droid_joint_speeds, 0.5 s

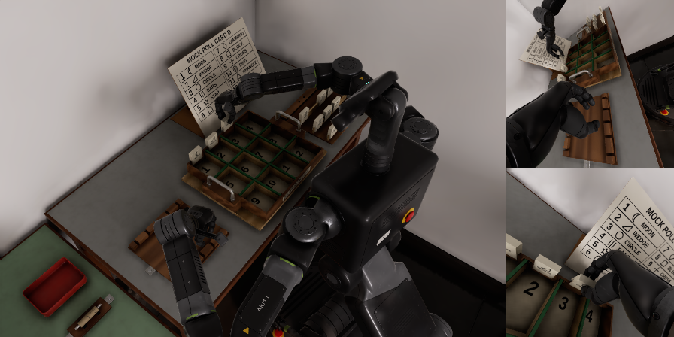R joints 93 18 -92 77 58 -63 57, 625 -20 108, 2 0 -100, 98 19 2, 10, tips 15 30 124, 24 55 126, 6 56 125, -10 43 56, -22 42 51. L joints 103 113 -89 134 116 -68 -38, 256 348 165, 0 0 -100, -54 84 0, 30, tips 15 -25 124, 24 -70 125, 7 -69 125, -10 -41 66, -22 -39 60. Torso joints 252. Base. Camera -261 634 1150, 48 -42 -77, -66 -75 1

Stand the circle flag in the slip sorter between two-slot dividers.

[-0.03, -0.02, -0.01, -0.02, -0.02, 0.01, 0.01, 1.00, 0.000, 0.000, 0.000, 0.000, 0.000, 0.000, 0.000, 0.000, 0.000, 0.000, 0.000, 0.000, 0.000, 0.000, 0.000, 0.00, 0.00, 0.00, 0.00, 0.00, 0.00, 0.00, 0.69, 0.000, 0.000, 0.000, 0.000, 0.000, 0.000, 0.000, 0.000, 0.000, 0.000, 0.000, 0.000, 0.000, 0.000, 0.000, 0.000, 0.000, 0.000, 0.000]
